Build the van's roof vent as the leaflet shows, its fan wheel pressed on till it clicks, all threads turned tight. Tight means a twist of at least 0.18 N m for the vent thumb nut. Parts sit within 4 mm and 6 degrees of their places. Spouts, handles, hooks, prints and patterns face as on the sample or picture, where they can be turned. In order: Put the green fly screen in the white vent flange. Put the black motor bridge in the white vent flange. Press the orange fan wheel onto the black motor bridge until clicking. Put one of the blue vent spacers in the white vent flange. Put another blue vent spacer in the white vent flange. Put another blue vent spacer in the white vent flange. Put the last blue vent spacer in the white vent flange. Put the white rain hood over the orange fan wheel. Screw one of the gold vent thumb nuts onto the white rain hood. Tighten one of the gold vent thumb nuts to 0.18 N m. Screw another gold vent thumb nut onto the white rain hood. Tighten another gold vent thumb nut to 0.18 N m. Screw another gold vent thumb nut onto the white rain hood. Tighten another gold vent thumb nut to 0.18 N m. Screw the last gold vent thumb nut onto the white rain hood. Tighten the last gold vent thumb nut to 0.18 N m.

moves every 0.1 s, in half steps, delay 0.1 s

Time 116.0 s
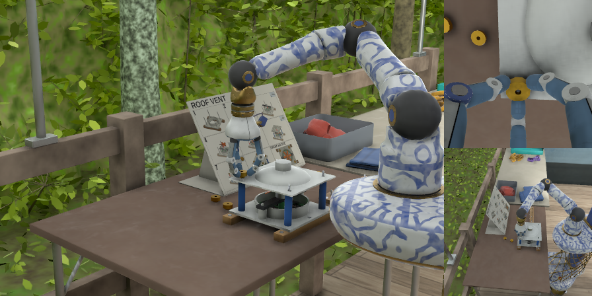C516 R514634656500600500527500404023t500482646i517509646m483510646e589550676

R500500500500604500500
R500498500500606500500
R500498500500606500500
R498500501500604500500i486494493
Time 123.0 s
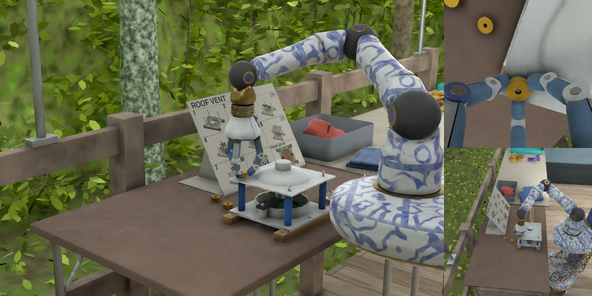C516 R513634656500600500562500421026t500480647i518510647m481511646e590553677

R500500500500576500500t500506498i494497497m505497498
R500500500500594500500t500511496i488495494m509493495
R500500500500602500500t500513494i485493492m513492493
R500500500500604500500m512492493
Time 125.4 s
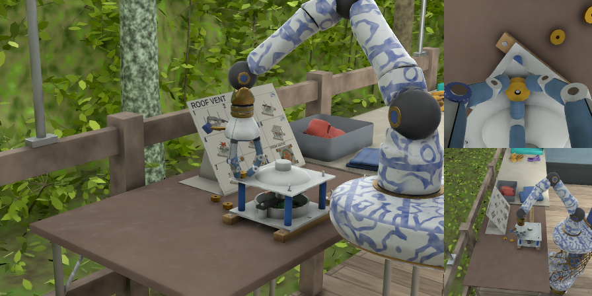C516 R513635656500600499565501576022t500481647i515509646m482509646e579524653

R502498499502560499500
R500498500502520499500
hold
R503498501500500500500
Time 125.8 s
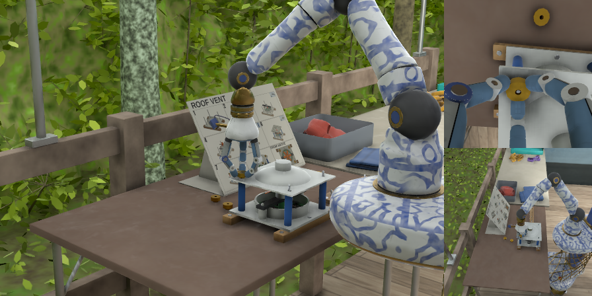C516 R513635656500600500592500539022t500481646i516509646m483510646e577521649

Rt500508496i490495495m509494495
Rt500503499i497498499m503498499
R500498500500496500500t500499500i501500500m500501500
R500498500500492500500t500499500i501501500m499501500
R500500500500486500500t500498500i501501500m498501500
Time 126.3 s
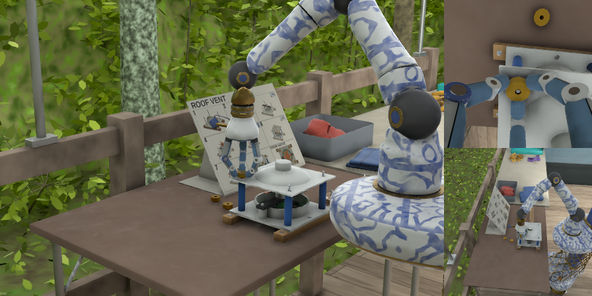C516 R513635656500600500591500540025t500480647i517510647m481510646e577521649

R500500500500466500500t500498500i502501500m498501500
R500500500500442500500t500494500i505503500m495503500
R500500500500422500500i505503500m496503500
R502500499500406500500m498502500
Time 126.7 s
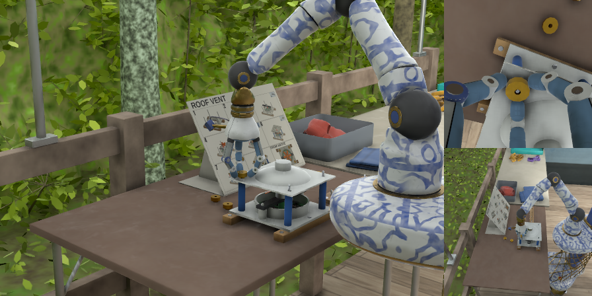C516 R513635656500600500573500568033t500475647i520512647m478512646e578523651

R500500500500400500500
R500500500500400500500i501501500
R500500500500400500500
R500500500500400500500
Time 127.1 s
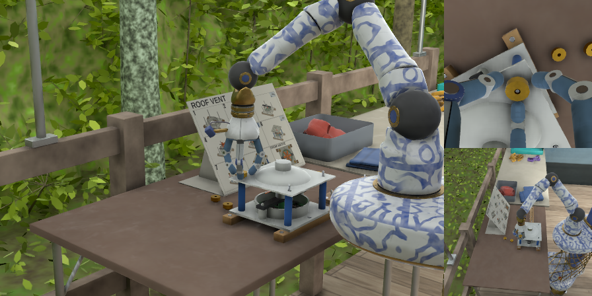C516 R513635656500600500507500600038t500473647i523513647m477513646e582528658

R501500502500398500500
R501500502500398500500
R500500500502400499500
R499500498502400499500
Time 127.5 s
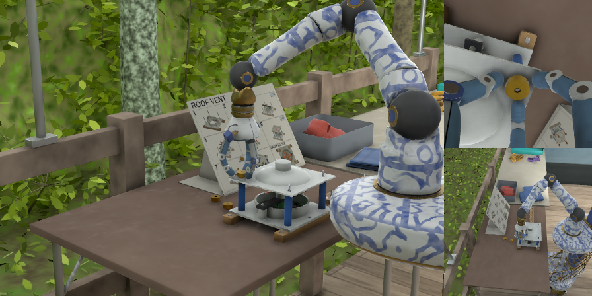C516 R513634656499600500436500577038t500473647i523514647m477513646e585534665

R501500497499398498500
R502500499499398498500
R501500502500400500500
R500500500500400500500
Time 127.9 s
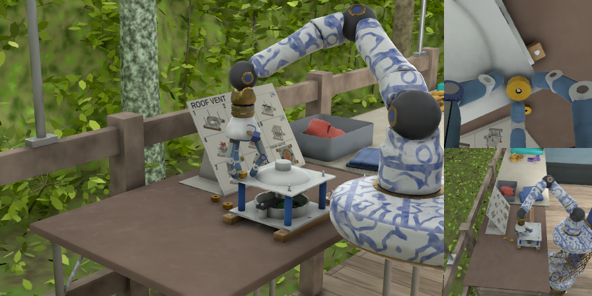C516 R514634656500600500401500511038t500473647i523514647m477513646e587540670

R500500500500398500500
R500500500502400499500
R500500500502400499500
R499500498500398500500
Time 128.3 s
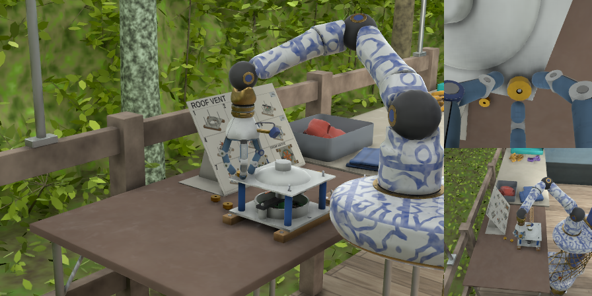C516 R514634656500600500421500439038t500473647i523514647m477513646e589546673

R500500500500398500500
R500498500500400500500e502532514
R500498500502400499500
R500500500502406499500e500512504
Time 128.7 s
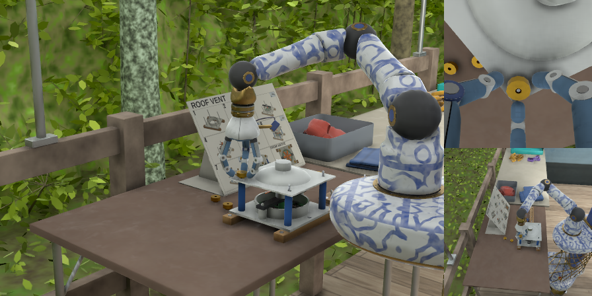C516 R513634656500600500485499401038t500473647i523514647m477513646e590552677

R501500497500442500500
R500500500500478500500
hold
R500500500
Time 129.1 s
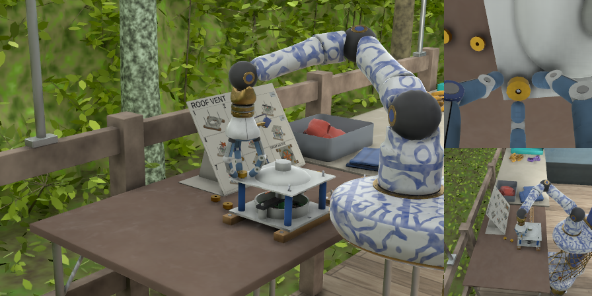C516 R513634656500600500522500402038t500473647i523514647m477513646e590554677

Rt500503500i498498500m502499500
R500500500500502500500t500506500i496497500m504498500
R500500500i496497500
R500500500500504500500t500506500i495497500m504498500
Rt500506500i495498500m504498500
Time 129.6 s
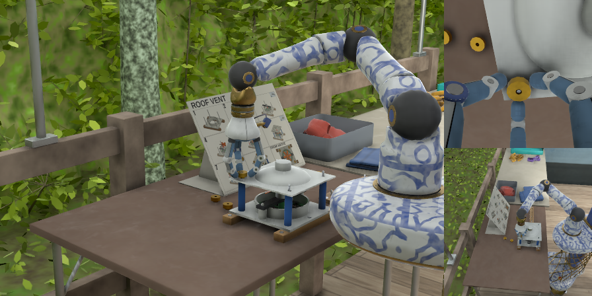C516 R513634656500600500521500402030t500478647i520511647m480512646e590554677

R500500500500508500500t500506500i495498500m504498500
R500500500500516500500t500501499i500500499m504498500
R499500498500532500500t500508496i489494495m509494496
R499500498500550500500t500516492i480488488m518489489
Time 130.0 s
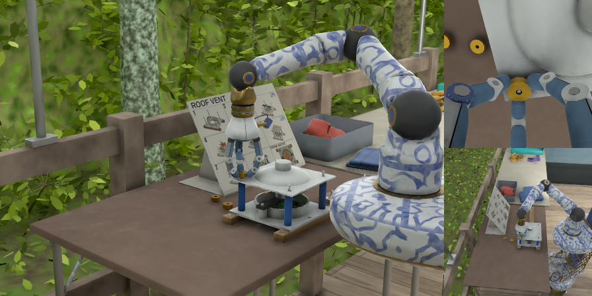C516 R513634656500600500514500401024t500481647i518510647m482511647e590553677

R500500500500570500500t500517492i478489488m518488489
R500498500500588500500t500516492i480491489m517489490
R500498500500598500500t500517491i477490487m519488488
R500498500498598501500t500519490i475488485m521486486
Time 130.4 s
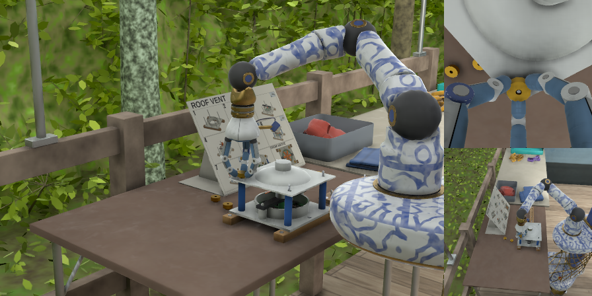C516 R514635656500600500464500407021t500483646i517508646m484510646e589549675

R499498498498596501500t500521489i473487483m523484484
R498498501500598500500
R498498501500598500500i473488483
R498498501501598502500
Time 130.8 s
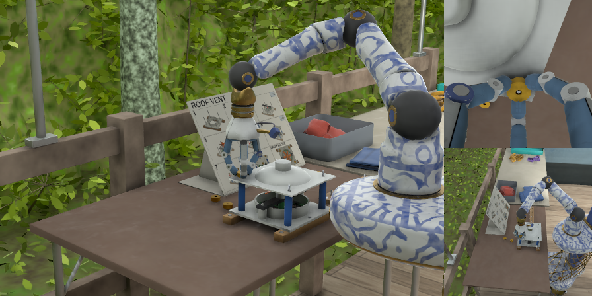C516 R514635656500600500410500456021t500483646i517508646m484510646e587543671

R498498501501598502500
R498498501500598500500e491476482
R499498503500598500500
R499498503500598500500
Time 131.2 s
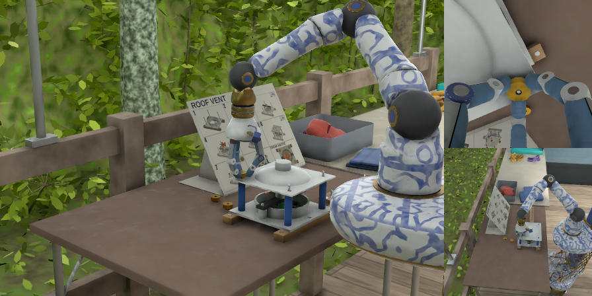C516 R514635656500600500404500528021t500483646i517507646m484510646e586537667

R498498501501598502500i471491483m522483484
R499498503501598502500
R499498503500598500500i470493483m520481485
R499498503500598500500
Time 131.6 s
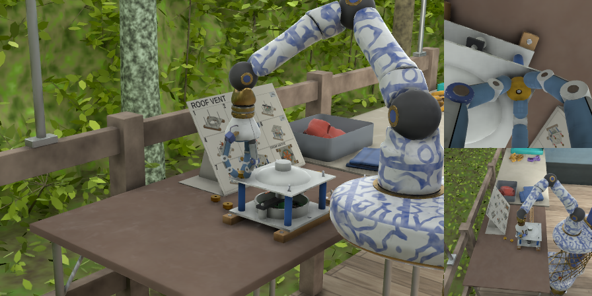C516 R514635656500600500447500585021t500483646i518506646m486512646e583531662

R499498503501588502500i469494483m519480485
R497498504501574502500i467498483m517477485
R497498504500558500500i466500483m515475485
R497498504500544500500
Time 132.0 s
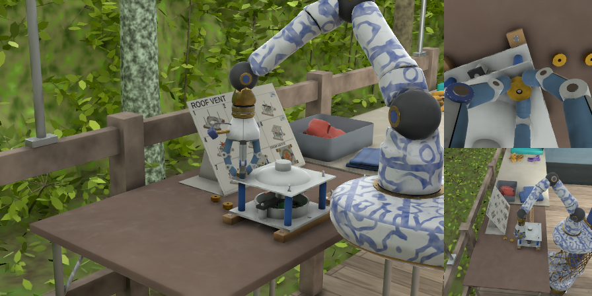C516 R514635655500600500509500600021t500483646i520503646m488515645e581526657

R497498504500526500500t501521488i465501482m514472484
Rt501521488m513471484
Rt501521488i465502482m512469484
Rt501521488m512468483
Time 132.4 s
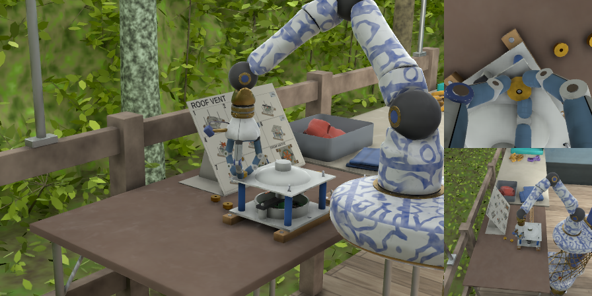C516 R514635655500600499528501596022t500482646i519503646m489516645e580526655

Rt501517492i472500487m511475488
Rt500506498i491499497m505493497
R499496503t500499500i501500500m500501500
R499494503t500499500i501501500m499501500
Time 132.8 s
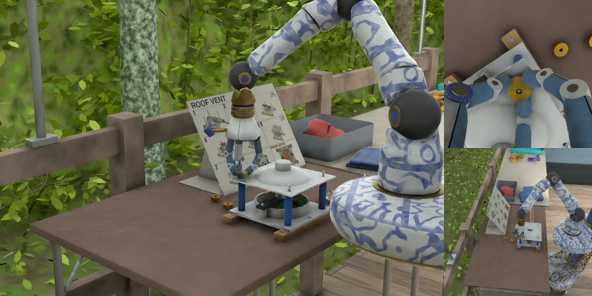C516 R514635656500600499528501596023t500481647i520503646m489516645e580525655

R499490503t500499500i501502500m498500500
R501476502502494499500t500499499i502502500m498500500
R499462503502486499500t500495499i504504500m494501500
R496456506500470500500t500493499i504507500m491500500
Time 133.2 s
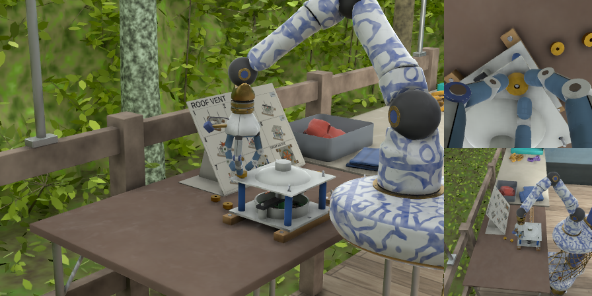C516 R513631656500600500526500597028t500479647i522505646m487517646e581524655

R491456518500456500500t500494500i502507500m491498501
R481462535500446500500i501506500
R475476550500440500500m496498501
R468506564499430498500
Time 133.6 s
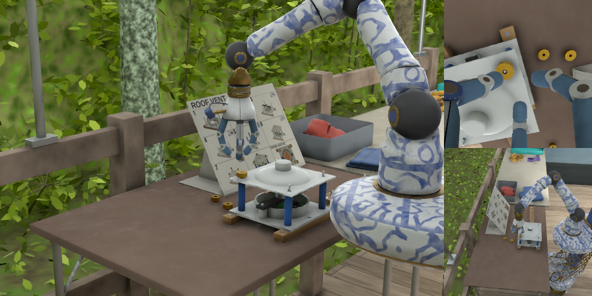C516 R510622662500600500491500600039t500472646i524512646m478515646e584525656

R463536571499420498500
R464558568500416500500i500501500
R469570559503414501500
R471576556503414501500
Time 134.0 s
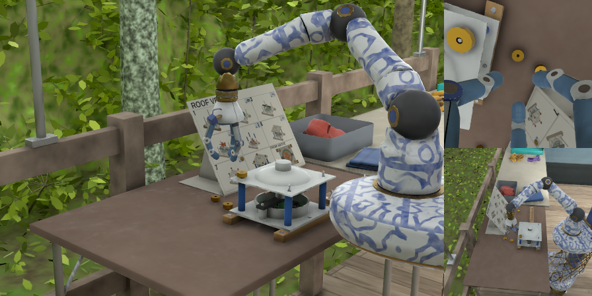C516 R503631676500600499436501577040t500472647i525514646m477514647e580540667

R472578553503414501500
R472578549501416502500
R476574543501424502500
R486562527503446501500
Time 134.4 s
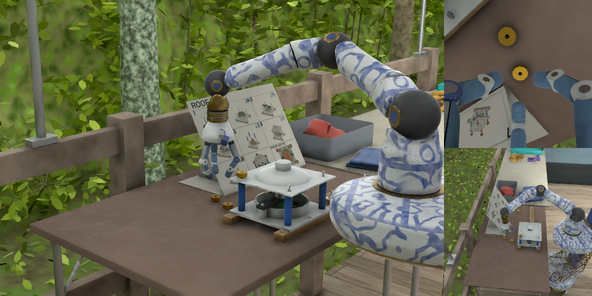C516 R497647688500600499403501524040t500472647i524514646m476514647e574558674

R494544512503470501500
R499522503503486501500
hold
hold
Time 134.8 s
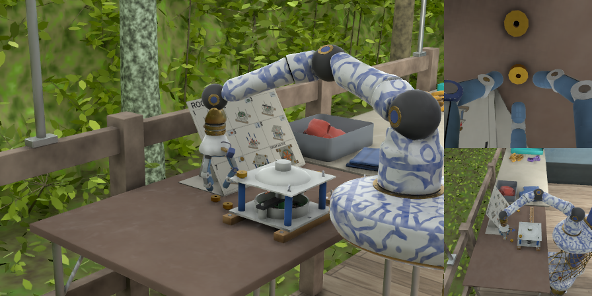C516 R496655690500600500400500503040t500472647i524514646m476514647e571566675

hold
hold
R499512498
R499524498
R499532498
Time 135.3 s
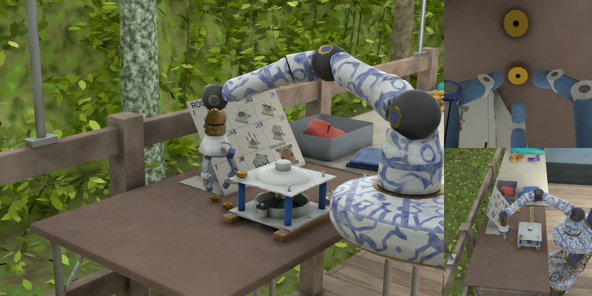C516 R496656690500600500400500503040t500472647i524514646m476514647e571567675

R500534500
R500528500
R502518499
R502508499
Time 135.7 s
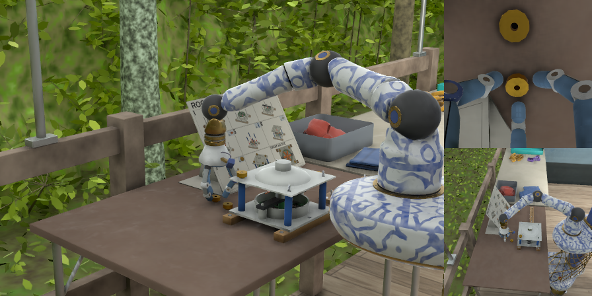C516 R496663690500600500400500503040t500472647i524514646m476514647e570571675

hold
hold
Rt500503500i498499500m502498500
Rt500505500i496498500m504497500
Rt500505500
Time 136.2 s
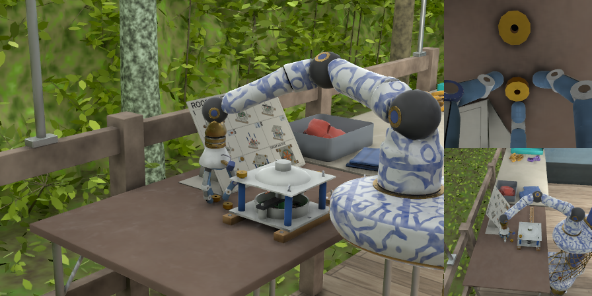C516 R496664690500600500400500503038t500473647i524514646m477514647e570571675

Rt500505500i496498500m504497500
Rt500505500i496498500m504497500
Rt500505500i496498500m504497500
R500500500t500503500i496498500m505497500
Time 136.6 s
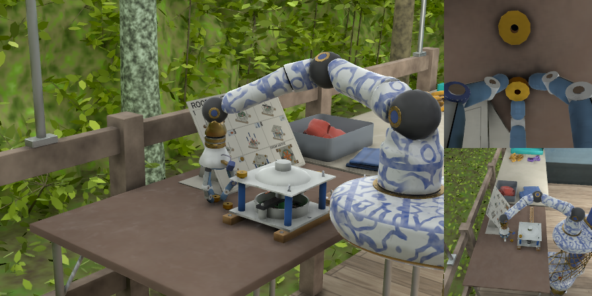C516 R496664690500600500400500503027t500479647i519511646m482511647e570571675

Rt500499500i496498501m500500499
Rt500503499i498499499m503498498
Rt500508497i494496497m508495496
Rt500512495i490494494m514492494
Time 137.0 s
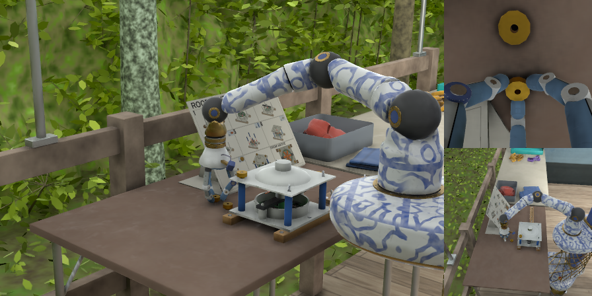C516 R496664690500600500400500503024t500480647i517510647m482510647e570571675

Rt500509496i492495495m511493495
R500496500500498500500
R500480500500492500500
R502460499500478500500
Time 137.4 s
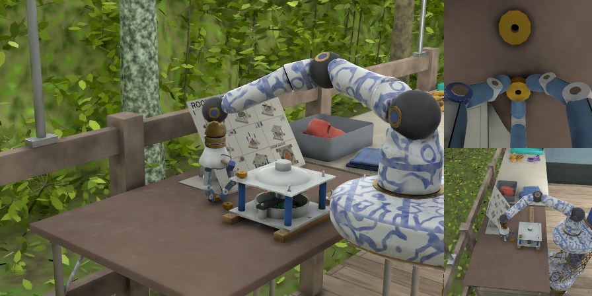C516 R496664690500600500400500502022t500482646i517509646m483510647e570571675

R511444499500448500500
R519432498500420500500i491496497m511492495
R530428497499406498500t500509496i489495496m512491494
R538428495499402498500t500510496i488494495m513490493
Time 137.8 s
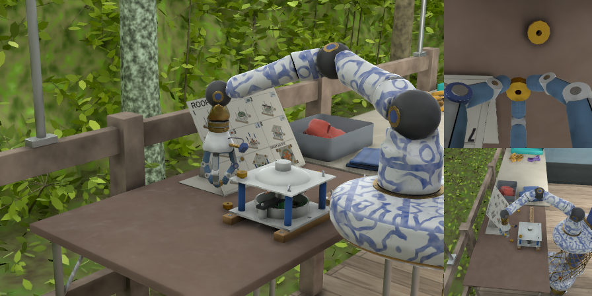C516 R499651690499600501409500458022t500482646i517509646m483510647e574565676

R544432495499402498500t500511495i487494493m514490492
R549434492499402498500i488494494
R554440492499402498500
R558444492499402498500
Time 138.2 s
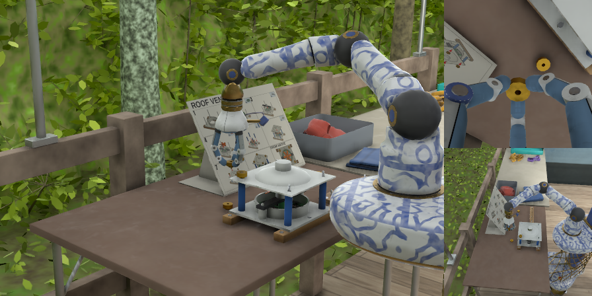C516 R509636688500600500462500408022t500482646i516509646m483510647e586557678

R563452492499404498500
R569460491499402498500
R574470491499402498500
R575478491499404498500
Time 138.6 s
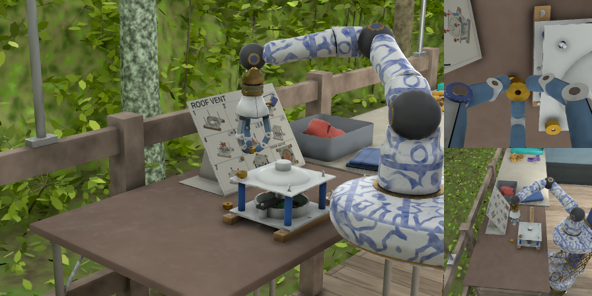C516 R523626686499600501534501406022t500482646i516509646m483510647e601553678

R573486490499410498500
R565494491497420499500
R539510494497446499500
R517522499500468500500
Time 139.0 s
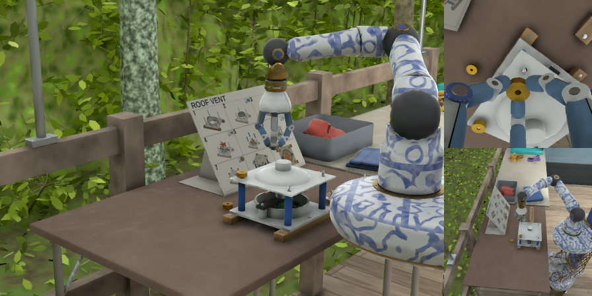C516 R538624684499600500583501444022t500482646i516509646m483510647e617553678

R504518500499486498500t500509496i490496496m512492494e503502501
Rt500508497i492497497m510493495
hold
hold
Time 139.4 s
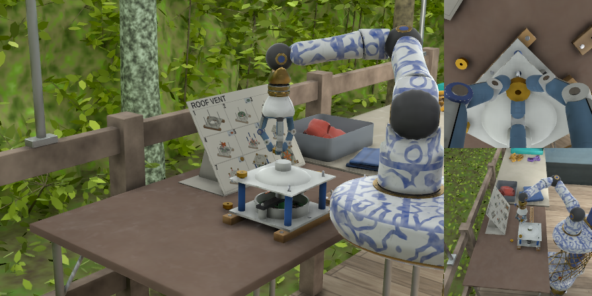C516 R539627684500600500588500453022t500482647i516510646m483510647e619554678

R499508503498500501500
R499514503497500504500
R501518502
R500518500e496492497
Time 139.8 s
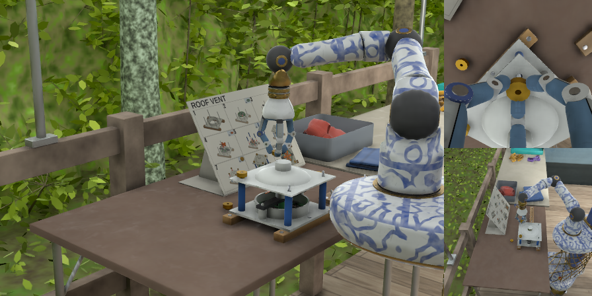C516 R539629684498600498588501453022t500481647i516510646m483510647e620556678

R499514498e493484495
R500510500i491496496m511492494e496488495
R501506502e499494498
hold
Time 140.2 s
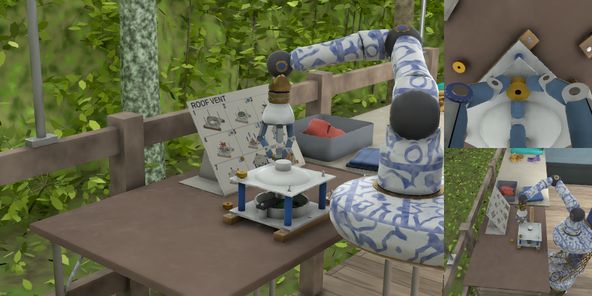C516 R539632684498600498588501453022t500481647i516510646m483510647e619554678

hold
hold
R500502500500504500500
R500506500500510500500
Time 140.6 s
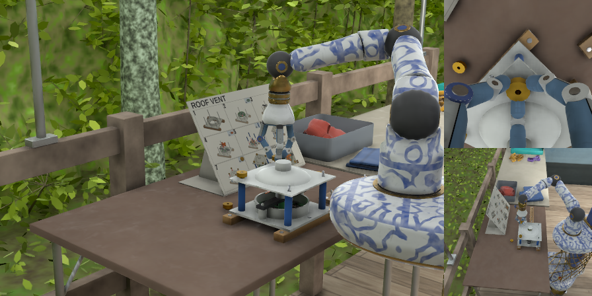C516 R539632684498600498588501452022t500481647i516510646m483510647e619554678

R500508500500520500500
R500506500499534498500
R500504500499556498500
R500502500500576500500
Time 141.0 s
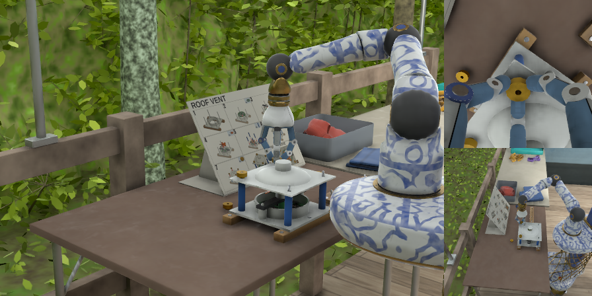C516 R539634684499600498576500435022t500482647i516510646m483510647e618553678

R500502500500590500500
R500502500499600498500t499509496i490495495m512491494
R498502501499606498500t499510495i488494494m514490493
R498502501499606498500
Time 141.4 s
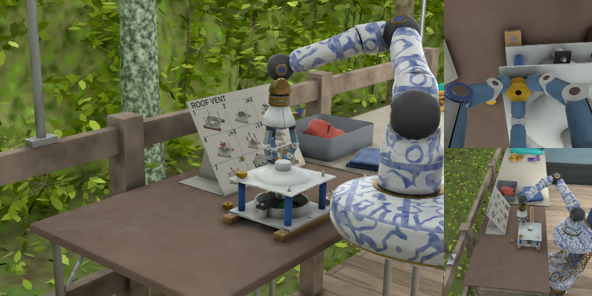C516 R539634684499600499516499401022t500482646i516510646m483510647e617547675

R498502501497608499500
R498502501497608499500i487494494
R498500501499606498500
R498500501499608498500
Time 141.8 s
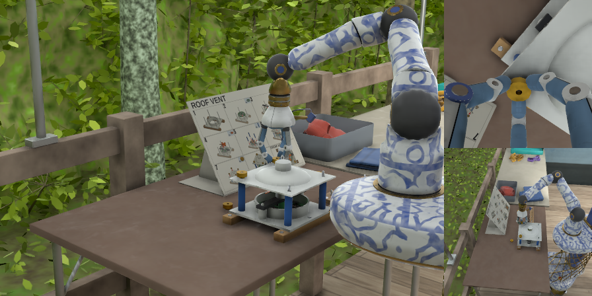C516 R539634684499600498440498420022t500482646i517509646m484511646e614540672

R498502501500608500500
R498502501500606500500
R498500501499606498500i486496494m512489493
R498500501499606498500
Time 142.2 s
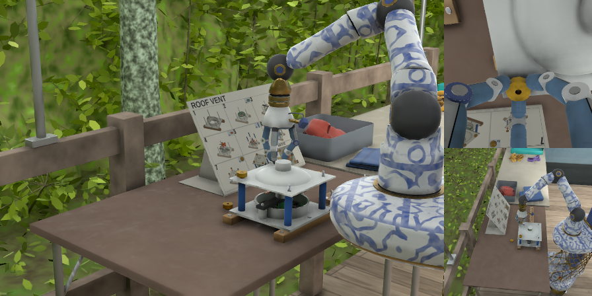C516 R539634684499600499401499489022t500482646i517509646m484510646e609533668

R499502503500606500500
R499500503500606500500
R499500503500608500500
R499502503500606500500
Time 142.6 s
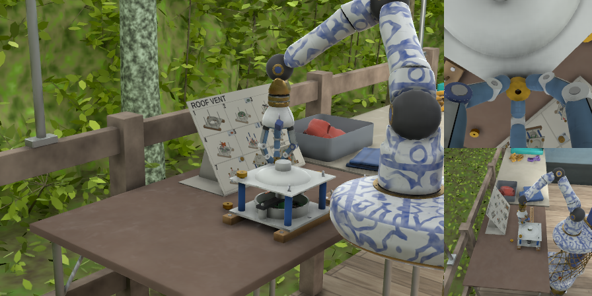C516 R539634684499600499423500564022t500481646i517509646m484509646e604527663

R499500503500606500500
R499500503500606500500e493496495
R499500503500606500500e504502503
R501500502500606500500e500500500
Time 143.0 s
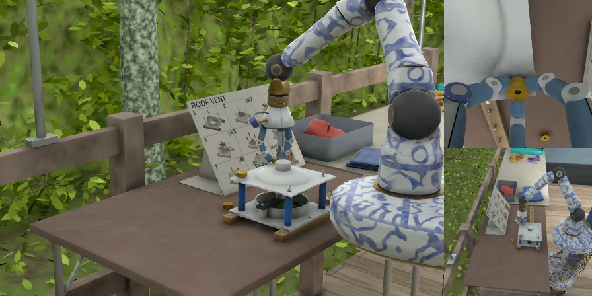C516 R539634684500600500493500600022t500481646i516509646m483509646e600524659

R501500502500608500500e500500500
R501500502500606500500e500500500
R501500502500606500500e497498499
R500500500500606500500e496498497
